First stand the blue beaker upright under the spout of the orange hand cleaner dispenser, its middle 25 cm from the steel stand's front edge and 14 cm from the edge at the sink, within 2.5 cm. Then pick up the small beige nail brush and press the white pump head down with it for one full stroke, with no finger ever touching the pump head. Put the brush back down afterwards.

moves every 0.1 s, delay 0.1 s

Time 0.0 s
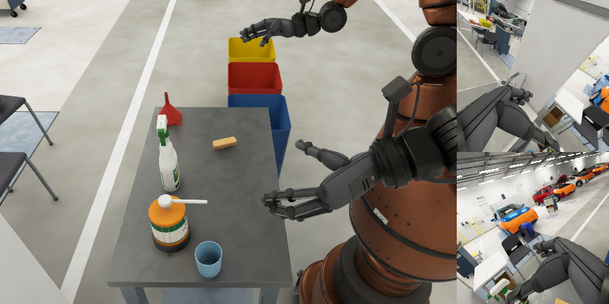C543 R518598471419533451451509587081t513490603i518589604m503590605r489590602e607519470 L522584329426534558551473582081t513510603i518411604m503411605r489410602e629515321

hold
L499504501499500499500
L497512503498501499500
L494521506496501498500
L492528508495502497500
L490534510494502496500
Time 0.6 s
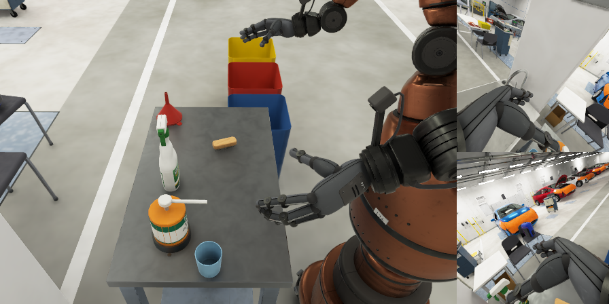C543 R518598471419533451451509587081t513490603i518589604m503590605r489590602e607519470 L520590330428539557551475582081t513510603i518411604m503411605r489410602e624516321

L489541512493502495500
L488545513492503494500
L487546513491503494500
L486547514491503495500
L487548514492503495500
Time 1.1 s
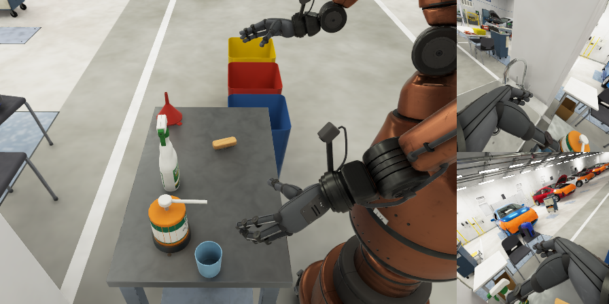C543 R518598471419533451451509587081t513490603i518589604m503590605r489590602e607519470 L514614337435554554554482583081t513510603i518411604m503411605r489410602e603523324

L487547514492503494500
L487546513491503494500
L487547514491503494500e463529526
L487547514492502495500e466532528
L487547514492502495500
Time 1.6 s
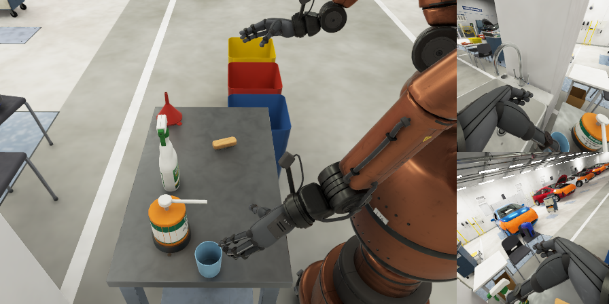C543 R518598471419533451451509587081t513490603i518589604m503590605r489590602e607519470 L507641344445569548557489581081t513510603i518411604m503411605r489410602e581538334

L488547514491503494500
L488547513491503494500
L488547513492503495500
L488543513492502495500
L490538511493502495500
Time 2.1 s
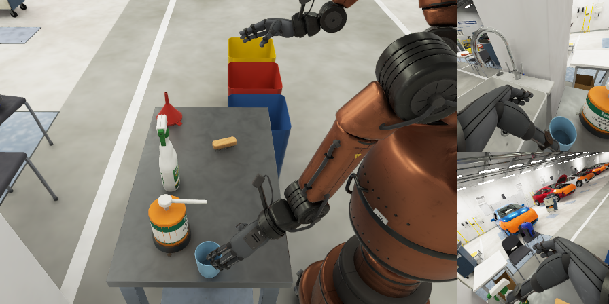C543 R518598471419533451451509587081t513490603i518589604m503590605r489590602e607519470 L500667351455581538561496579081t513510603i518411604m503411605r489410602e566558349

L492530509494502496500
L495523507496501497500
L496516505497501499500
L497511503498501499500
L498506502
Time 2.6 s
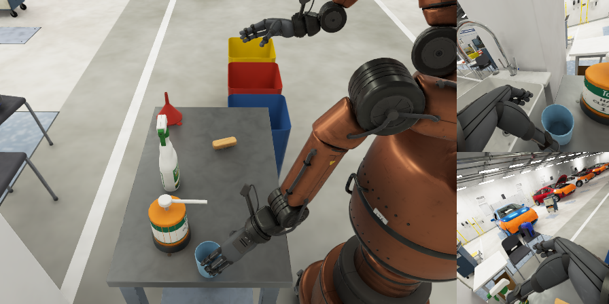C543 R518598471419533451451509587081t513490603i518589604m503590605r489590602e607519470 L496681355461586532563500578081t513510603i518411604m503411605r489410602e562572360

hold
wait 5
L500499499
hold
hold
L500501501
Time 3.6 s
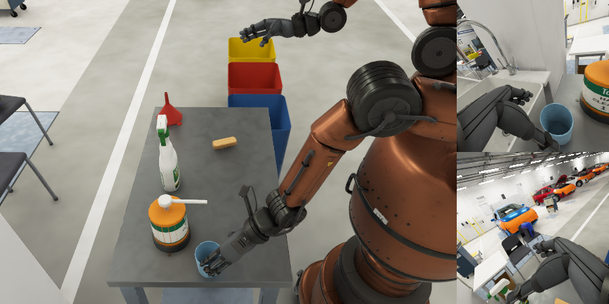C543 R518598471419533451451509587081t513490603i518589604m503590605r489590602e607519470 L496682355461586532563500578081t513510603i518411604m503411605r489410602e562574361

L497507503
L493514506
L492519506
L491520506
L492518506
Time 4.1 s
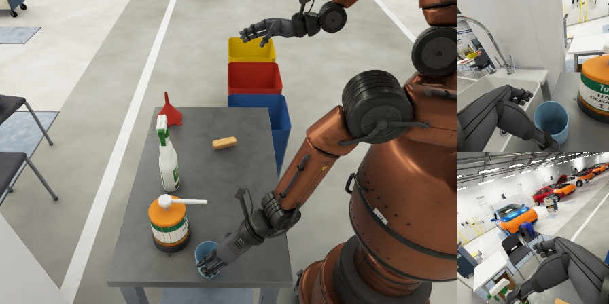C543 R518598471419533451451509587081t513490603i518589604m503590605r489590602e607519470 L493687357461586532563500577081t513510603i518411604m503411605r489410602e561580363

L494516505
L495514504
L496512504
L497507503
hold
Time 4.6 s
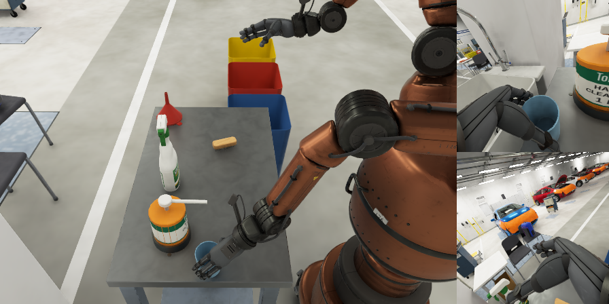C543 R518598471419533451451509587081t513490603i518589604m503590605r489590602e607519470 L490696360461586532563500577081t513510603i518411604m503411605r489410602e561591365

hold
hold
Lt500496501i500505501m500505500r500505500
hold
Lt500496501i500506501m500505500r500505500
Lt500494500i500505500m500505500r500505500
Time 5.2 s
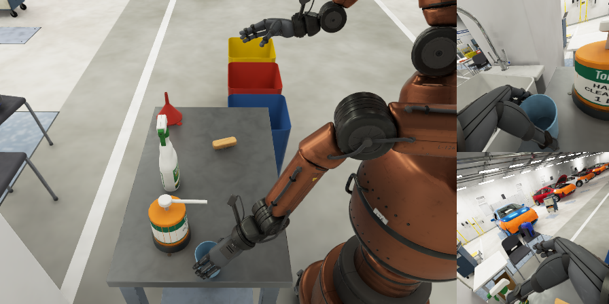C543 R518598471419533451451509587081t513490603i518589604m503590605r489590602e607519470 L489697360461586532563500577079t513507604i518416605m503415605r490415602e561591365

Lt500494500i500505500m500505500r500505500
Li500504500m500505500r500505500
Lt500495500i500504500m500505500r500505500
Lt500495500i500504500m500505500r500505500
Lt500495500i500504500m500505500r500505500
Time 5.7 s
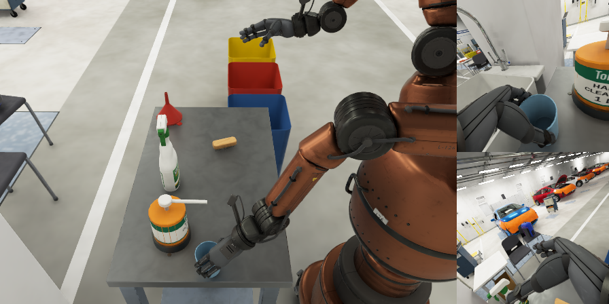C543 R518598471419533451451509587081t513490603i518589604m503590605r489590602e607519470 L489697360461586532563500577064t513499604i518423605m503422605r490422602e561591365

Lt500497500i500501500m500501500r500505500
Lt500492501i500502500m500501500
Lt500487501i500505501m500502500
Li500506501m500503500
Li500508500m500505500
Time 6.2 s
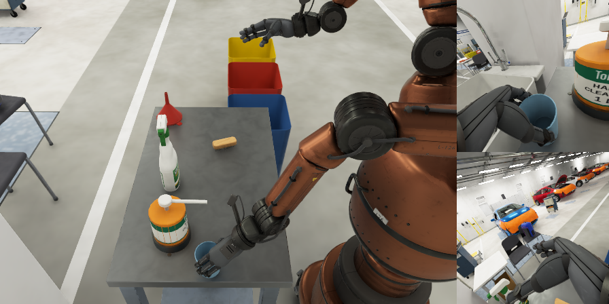C543 R518598471419533451451509587081t513490603i518589604m503590605r489590602e607519470 L489697360461586532563500577062t513497605i518424605m503423605r490428602e561591365

Lt500489500
Li500507500
hold
L501494500e501494505
L501485501e501487507
L504481508e502481508
L510484520499501500500
L513491529
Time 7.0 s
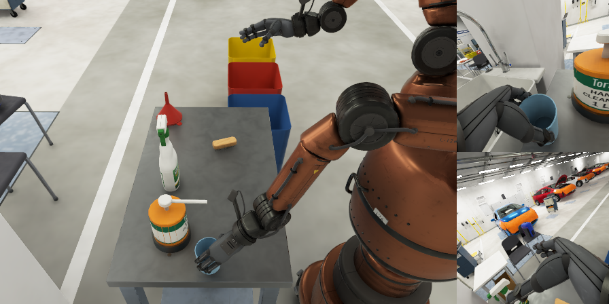C543 R518598471419533451451509587081t513490603i518589604m503590605r489590602e607519470 L490692362461586532563500577062t513498605i518424605m503423605r490428602e562586368

L512500536500501500500
L503506535
L491508528
L483508521
L480508517
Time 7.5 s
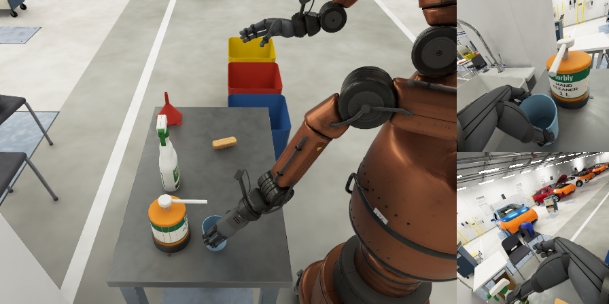C543 R518598471419533451451509587081t513490603i518589604m503590605r489590602e607519470 L492692379462587532564500577062t513498605i518424605m503423605r490428602e566587381

L484509513
L491511508500501500500
L496509503
hold
L500502499
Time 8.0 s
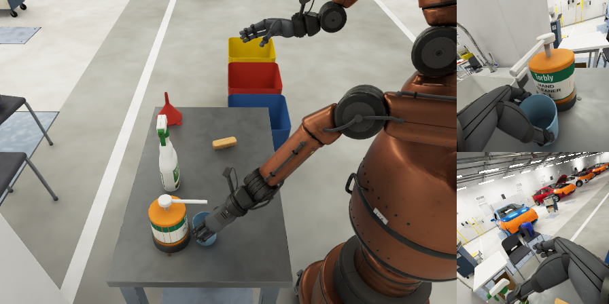C543 R518598471419533451451509587081t513490603i518589604m503590605r489590602e607519470 L485697385462587532565500576062t513498605i518424605m503423605r490428602e569599386

hold
hold
Lt500494500i500503500m500502500
Lt500499500i500500501m500500501
Lt500502500i500498500m500498500r500498500
Lt500504500i500496500m500496500r500495500
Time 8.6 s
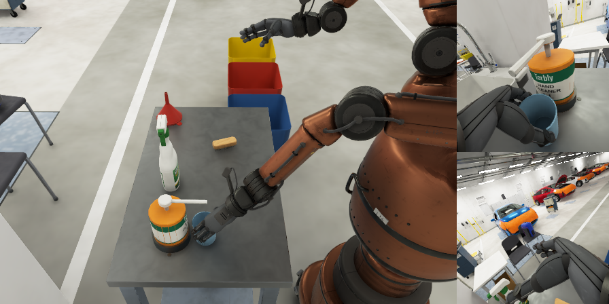C543 R518598471419533451451509587081t513490603i518589604m503590605r489590602e607519470 L485697385462587533565500576064t513499604i518423606m504422606r490428602e569599386

Lt500510499i500490499m500490499r500484500
Lt500510499m500489500r500487500
Li500493499r500491500
Lm500497500r500495500
hold
hold
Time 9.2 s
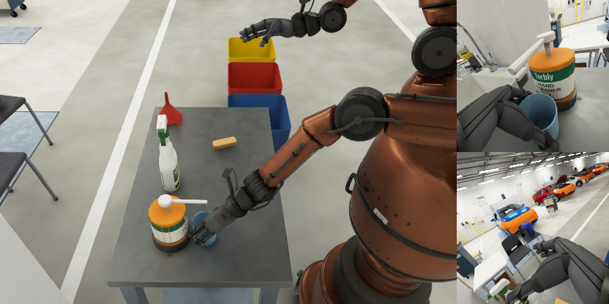C543 R518598471419533451451509587081t513490603i518589604m503590605r489590602e607519470 L485697385462587532565500576081t513510603i518411604m503410606r489410602e569599386

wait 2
L507493494
L514486488
L520480484
L524478479
L526477474
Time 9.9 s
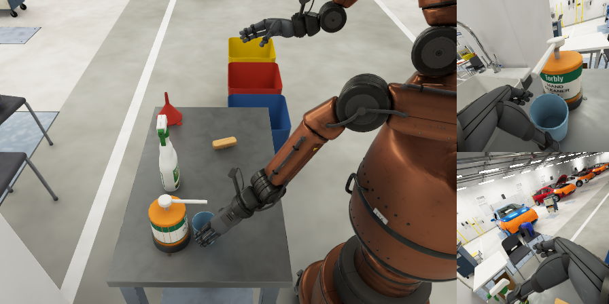C543 R518598471419533451451509587081t513490603i518589604m503590605r489590602e607519470 L490692380462587532565500576081t513510603i518411604m503410605r489410602e567589383

L528477469
L528479465
L528481462e499470471
L529481460
L529481459
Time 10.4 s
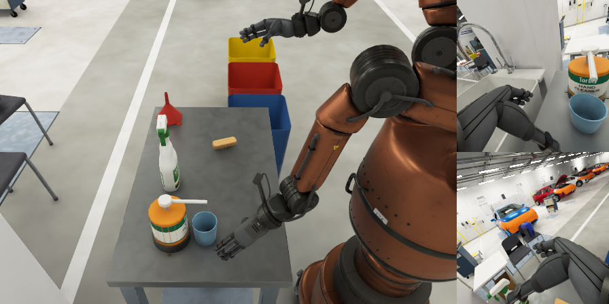C543 R518598471419533451451509587081t513490603i518589604m503590605r489590602e607519470 L505680363462587533565500576081t513510603i518411604m503410605r489410602e564570368

L528482460
L528482460
L528482460
L528482460
L527483461e511482469
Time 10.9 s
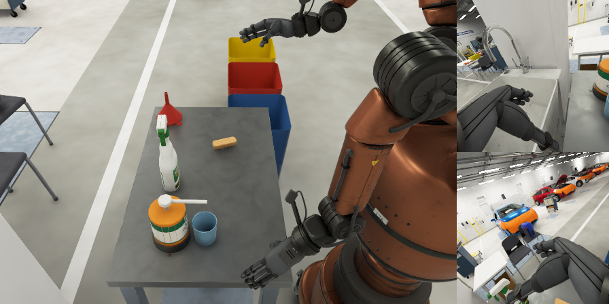C543 R518598471419533451451509587081t513490603i518589604m503590605r489590602e607519470 L521670341462587533565500576081t513510603i518411604m503410605r489410602e567557349

L525484465
L521486472
L516489478
L512493483
L508495489
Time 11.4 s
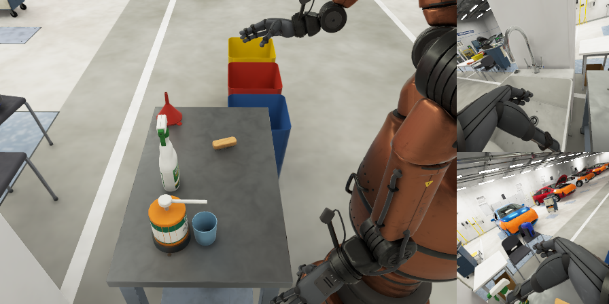C543 R518598471419533451451509587081t513490603i518589604m503590605r489590602e607519470 L534662324462587533565499576081t513510603i518411604m503410605r489410602e573549334

L503497495
hold
hold
hold
hold
R499507501501500498500
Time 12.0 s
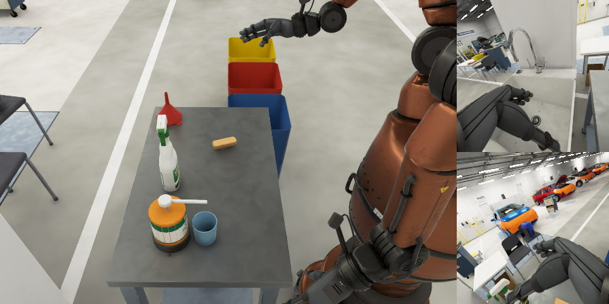C543 R518598471419533451451509587081t513490603i518589604m503590605r489590602e607519470 L536661321462587533565499576081t513510603i518411604m503410605r489410602e575547331

R498517503502501496500
R496526504504501495500
R494533505505501494500
R493540507505502492500
R492546508506503490500
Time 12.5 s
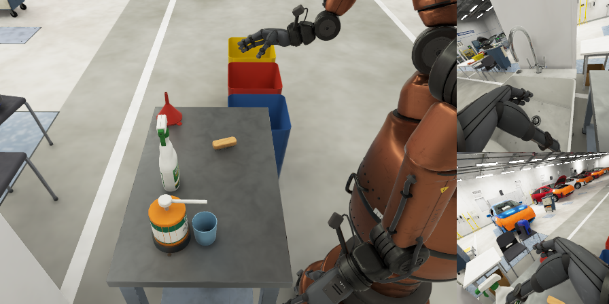C543 R516609472421541454453508588081t513490603i518589604m503590605r489590602e599523473 L536661321462587533565499576081t513510603i518411604m503410605r489410602e575547331

R492548508507502490500
R492549507507502490500
R492550507507503489500
R491550508507503489500
R491549508507502490500
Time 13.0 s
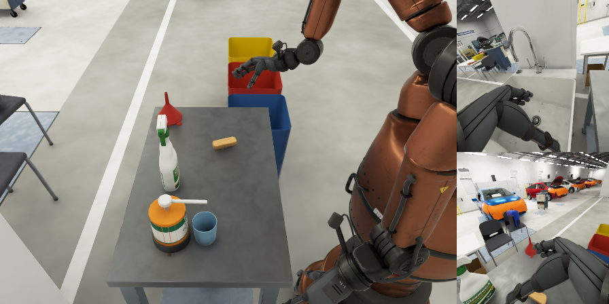C543 R512636477429560463458506591081t513490603i518589604m503590605r489590602e579538477 L536661321462587533565499576081t513510603i518411604m503410605r489410602e575547331

R491549508507502490500
R492549507507502489500
R492549507507502489500
R491549508507503490500
R491549508507503490500
